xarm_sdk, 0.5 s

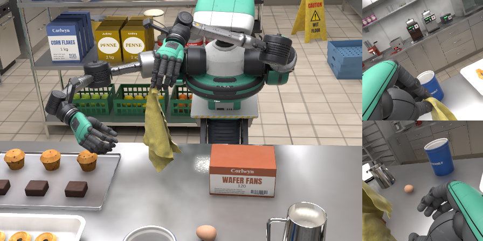R 575 -342 185, -14 85 -51, 98 19 5, 36, tips 15 21 124, 21 72 125, 4 72 125, -13 73 122, -28 75 109. L 571 -198 364, 41 -26 -87, -90 0 -43, 0, tips 15 -39 125, 22 -50 126, 4 -50 126, -13 -47 122, -27 -49 109. Camera 1702 -12 872, -87 -9 -48, -8 100 -4
right.set_servo_cartesian([574.7, -342.5, 185.5, 174.7, -59.2, 105.4])
right.set_gripper_position(320)
right.move_thumb(15.3, 21.1, 124.4)
right.move_index(21.0, 72.4, 125.1)
right.move_middle(3.9, 72.0, 125.3)
right.move_ring(-12.8, 72.6, 121.9)
right.move_little(-27.7, 74.6, 109.0)
left.set_servo_cartesian([571.0, -198.1, 363.5, -154.0, -13.6, -96.6])
left.set_gripper_position(0)
left.move_thumb(14.5, -39.4, 125.3)
left.move_index(22.1, -50.5, 125.7)
left.move_middle(4.2, -50.0, 125.5)
left.move_ring(-12.8, -47.0, 122.0)
left.move_little(-27.4, -48.8, 109.2)

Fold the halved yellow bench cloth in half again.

right.set_gripper_position(321)
right.move_thumb(15.4, 20.7, 124.6)
right.move_index(21.0, 72.2, 125.8)
right.move_middle(4.0, 71.8, 125.3)
right.move_ring(-12.7, 72.7, 122.1)
right.move_little(-27.4, 75.0, 108.7)
left.set_servo_cartesian([570.9, -198.0, 363.7, -154.0, -13.6, -96.6])
left.move_thumb(16.6, -55.2, 119.8)
left.move_index(20.6, -41.8, 123.0)
left.move_middle(4.5, -47.5, 124.2)
left.move_ring(-12.8, -47.7, 122.0)
left.move_little(-27.4, -49.0, 109.2)
